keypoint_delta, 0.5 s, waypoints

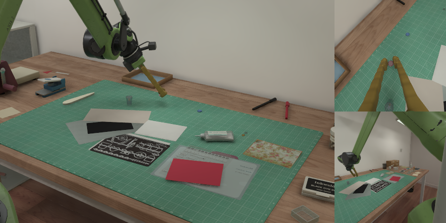R -21 537 1387, 56 82 14, 24 0 -97, 16. Camera 593, 0 41 91, 100 0 0

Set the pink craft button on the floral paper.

R505483495503500493500499502
